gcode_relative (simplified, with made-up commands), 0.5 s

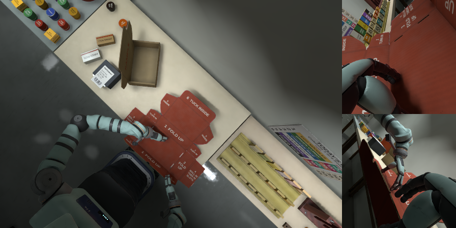R 376 -169 842, 27 40 -87, 48 73 49, 50, tips 13 8 104, 18 70 106, 3 71 105. L 504 44 794, 1 -2 -100, -45 89 -2, 76, tips 13 5 105, 18 -84 105, 3 -83 105. Base. Camera 589 11 2084, 5 6 -100, 70 -71 0

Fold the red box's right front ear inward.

T1 G91 G1 X33.1 Y1.8 Z11.6 A-2.1 B1.3 C1.0 S49.7
T2 G91 G1 X0.0 Y0.0 Z0.0 A0.0 B0.0 C0.0 S80.4
T2 M100 (middle) -0.1 -2.0 0.0
